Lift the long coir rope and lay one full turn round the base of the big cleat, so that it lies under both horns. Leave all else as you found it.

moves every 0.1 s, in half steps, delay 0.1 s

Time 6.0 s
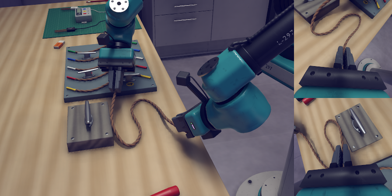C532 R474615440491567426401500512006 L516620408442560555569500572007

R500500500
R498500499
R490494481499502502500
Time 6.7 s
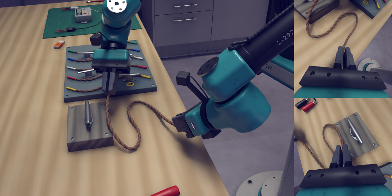C532 R469611429489565425401500515006 L516620408442560555569500572007

R458488414499516502500
R456498420499518502500
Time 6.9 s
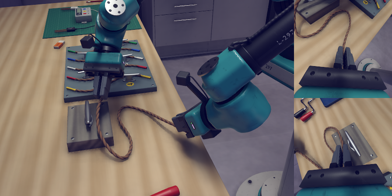C532 R464610420485565425402501520006 L516620408442560555569500572007

R454506431499522502500
R450516454499522502500
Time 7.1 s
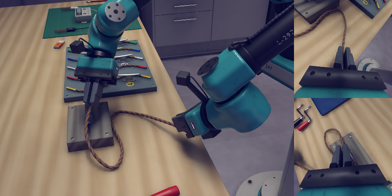C532 R459610412480565427404501527006 L516620408442560555569500572007

R446520474499520502500
R449524501499516502500
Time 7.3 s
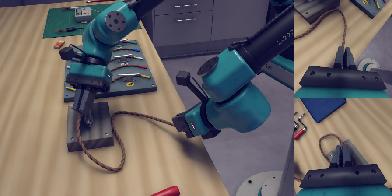C532 R454611407474565428406500534006 L516620408442560555569500572007

R459524517500512500500
R466520534501508498500
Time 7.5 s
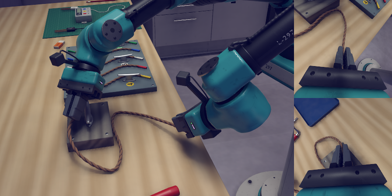C532 R449614408470564430408500539006 L516620408442560555569500572007

R475518542503504500500
R483514551
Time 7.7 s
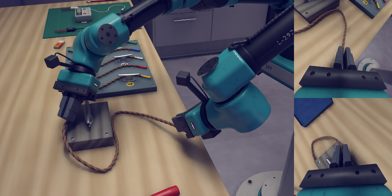C532 R446616412469565431409501541006 L516620408442560555569500572007

R487512558500502500500
R489506565
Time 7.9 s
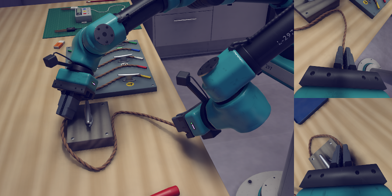C532 R444618418468565431409500542006 L516620408442560555569500572007

R490506570499504502500
R496504575499506502500
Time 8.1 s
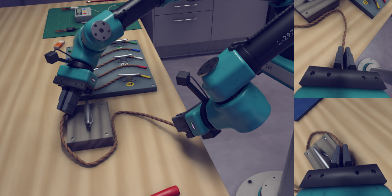C532 R443618425468565431410500543006 L516620408442560555569500572007

R503504582
R516502582500504500500 L507500504
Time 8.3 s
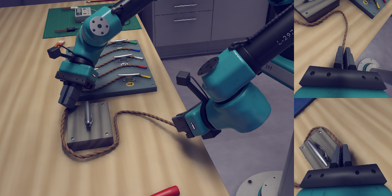C532 R443619433466564432411500545006 L516620408442560555569500572007

R530500579498506499500 L518500507
R549498566498508499500 L529498512498500499500
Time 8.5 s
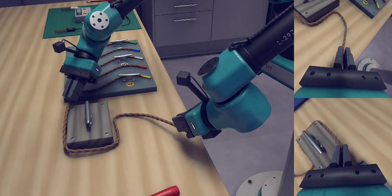C532 R445619442464564432411500546006 L517620409442560555569500572007

R567498554500512500500 L538496517498502496500
R580496526499516502500 L549496523
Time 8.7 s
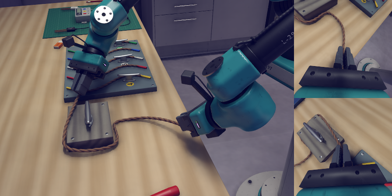C532 R451619449462563433413500550006 L521620410443561555569500572007

R588494502497520503500 L561498531498502499500
R582496478499522502500 L561500536497502497500
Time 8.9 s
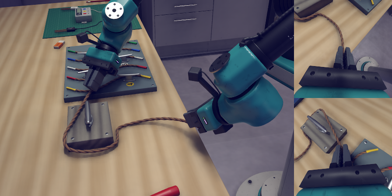C532 R460618450456562435417500556006 L526620413443561555570500572007

R578494461499526502500 L560500541497502497500
R561498457500524500500 L550502537
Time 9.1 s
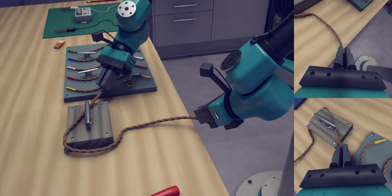C532 R468618447450561439422500563006 L533620417444563555570500571007

R538498464500516500500 L532500527498502499500
R523502467503510497500 L523502522
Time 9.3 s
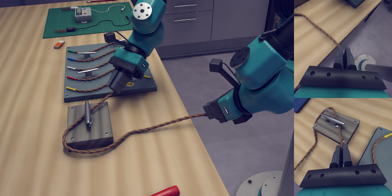C532 R474617443445561443428500569006 L538620421445563554570501571007

R519498469503510497500 L520502520500502497500
R517496467500510497500 L520502520
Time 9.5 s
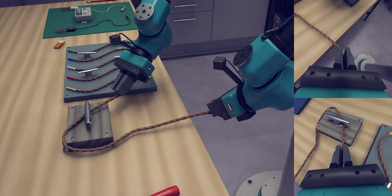C532 R476617440443561446431499572006 L540620423445564554571500571007

R517496467500508497500 L519502521
R520498449501514498500 L528504535498502499500
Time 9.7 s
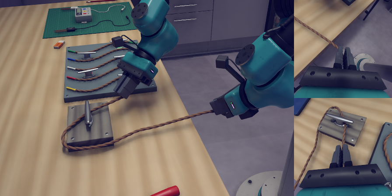C532 R479617436442562448433500575006 L542620426446564555571500570007

R522498422501520498500 L538506551
R521498399503524497500 L544508562498502496500
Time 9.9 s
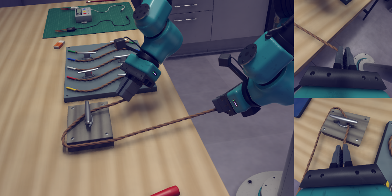C532 R481617430439563452438500579006 L545621430446565554571501570007

R512500394503526497500 L550512574501506493500
R506502395500524497500 L559514582503508490500
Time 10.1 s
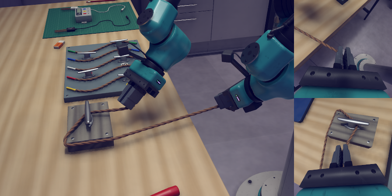C532 R481617419434564460447499585006 L546621435443565551570505571008

R503502395498522499500 L559514579503508487500
R508496518500494500500 L497496492500500500500
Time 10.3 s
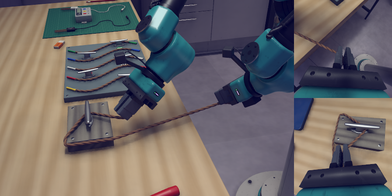C532 R478618410430564468457497590007 L548622442443565550570507571009

L497498482
R516490527 L506498500
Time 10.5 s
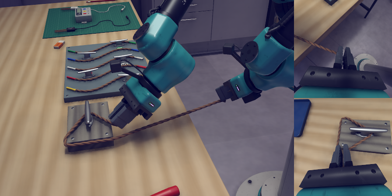C532 R479617414430563465453497588006 L547622439442565549570509571000

hold
R503498500 L500500500
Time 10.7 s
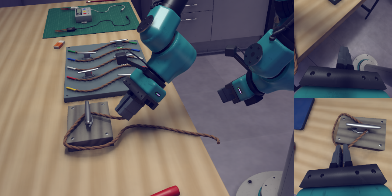C532 R480617414432564464452497588006 L548622440443565550570507571000

R501500498498498499500
L500500500
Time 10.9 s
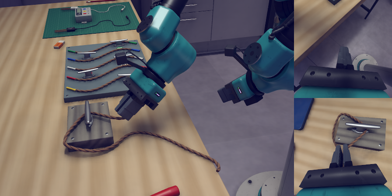C532 R480617414432564464452498588006 L548622440443565550570507571000

hold
R500498500500500500500
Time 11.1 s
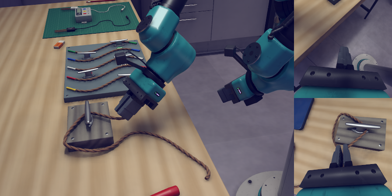C532 R480617414432564464451498587006 L548622441443565551571507571000

L499496492500498500532
L498488472
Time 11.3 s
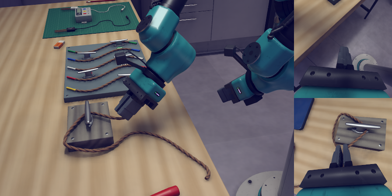C532 R480617414432564464452498588006 L548622440443565550570507571000

L493482447503498500500
L486476425503498500500
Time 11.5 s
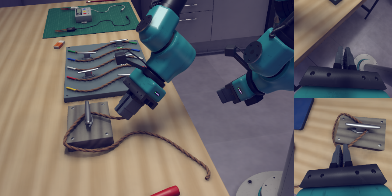C532 R480617414432564464452498587006 L548620436443565550570506571016

L480474412503496500500
L472474407504496501500
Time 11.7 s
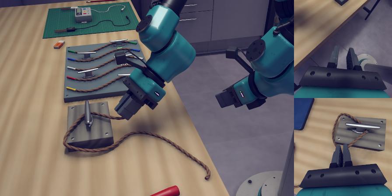C532 R480617414432564464452498587006 L546618428442564551569505572032

L466478405506496500500
L460484405504496498500
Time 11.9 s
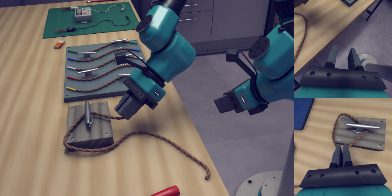C532 R480617414432564464452498587006 L543615417442563551568504573032

L456490407503496500500
L451500410504496501500
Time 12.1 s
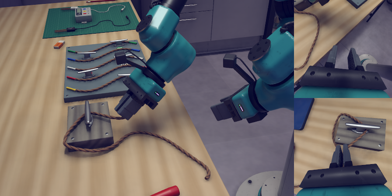C532 R480617414432564464452498587006 L539613407441563551567502574032

R502500501 L450510417504496501500
L452526427503496500500
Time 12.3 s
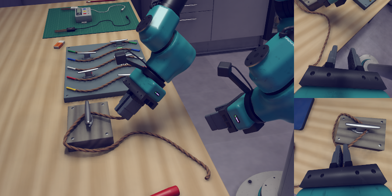C532 R480617414432564464452498587006 L533614397441562552566501575032

L457536445503496500500
L469544466
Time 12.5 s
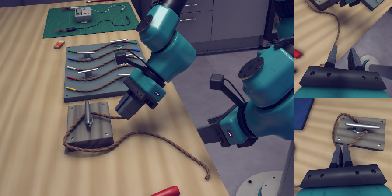C532 R480617414432564464452498587006 L528617389440561552565500576032

L480542483502498501500
L489540491
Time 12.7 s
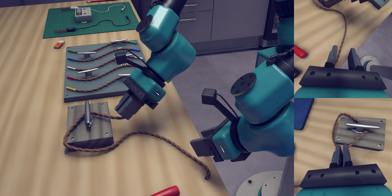C532 R480617414432564464452498587006 L526621387440561552565499576032

L495532496
L497522500
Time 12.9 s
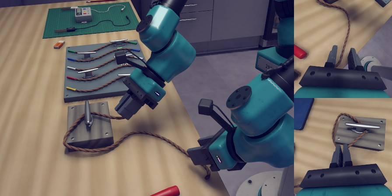C532 R480617414432564464452498587006 L525626386440560552565499576032

L499516502
L500508500
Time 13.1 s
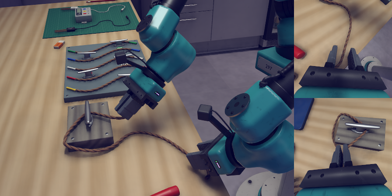C532 R480617414432564464452498587006 L524628386440560552565499576032

hold
L500504500
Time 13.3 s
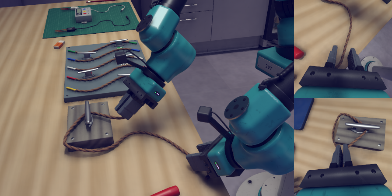C532 R480617414432564464452498587006 L524628386439560552565500576032

hold
L500504500500500500468
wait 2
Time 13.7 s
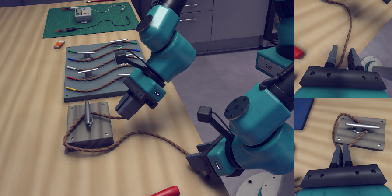C532 R480617414432564464452498587006 L524628385439560552565500576026

hold
hold
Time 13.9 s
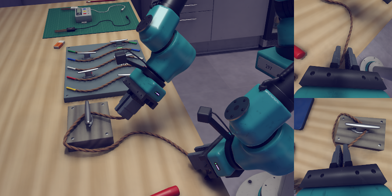C532 R480617414432564464452498587006 L524628385439560551565500576008

hold
L503500503
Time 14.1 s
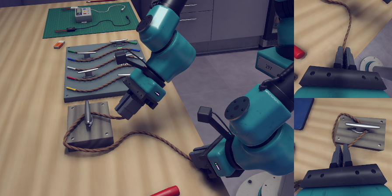C532 R480617414432564464452498587006 L524628385439560552565500576007

L502484501500498497500
R503500500 L498464499498496496500
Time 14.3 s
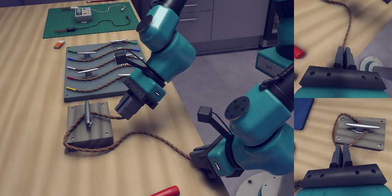C532 R480617414432564464452498587006 L524628386439560552565500576007

R514500502 L494442495497496497500
R525500505 L492434491497496497500
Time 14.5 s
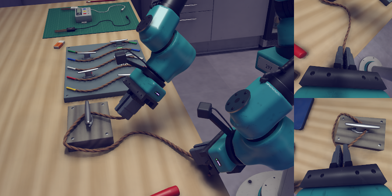C532 R480617414432564464452498587006 L524623385439562550563499577007

R535500509 L489428485497494497500
R538500511 L484428481497494497500
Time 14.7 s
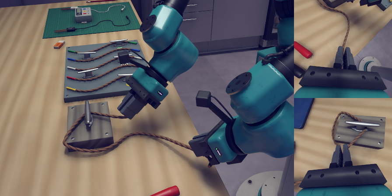C532 R483617415432564464452498588006 L523615384439563548562500579007

R539498513 L481430479498494496500
R537500516 L479434472498494496500
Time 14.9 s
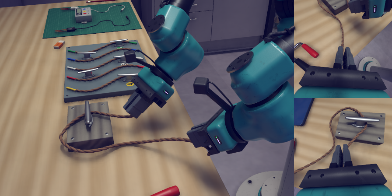C532 R487617416432564464451498587006 L521607382439564546560500580007

R535502517 L475436468497494497500
R530500518 L473444467497494497500
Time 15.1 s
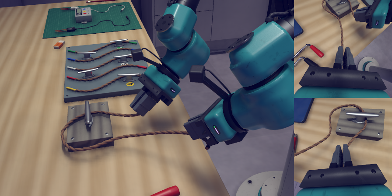C532 R491617418432564463451498587006 L519600378439565544558499581007

R527498518 L476454466497496497500
R522500514 L481470473498496499500
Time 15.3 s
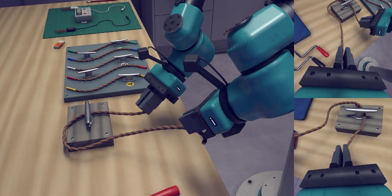C532 R494617420432564463451498587006 L516594375439567542557500582007

R512500508 L490486487
hold
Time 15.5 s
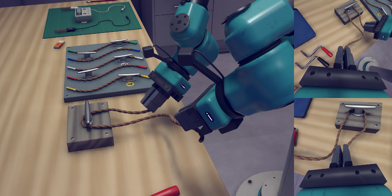C532 R497617422432564463451498587006 L514591372438567541556500583007

hold
hold
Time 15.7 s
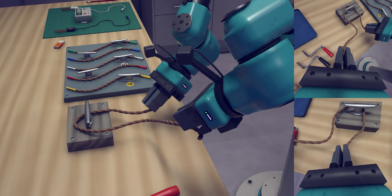C532 R497617422432564464451498587006 L514591372438567541555500583007

hold
hold
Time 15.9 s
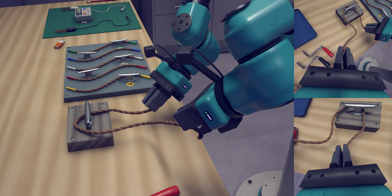C532 R497617422432564464451498587006 L514591372438567541555500583007

hold
hold
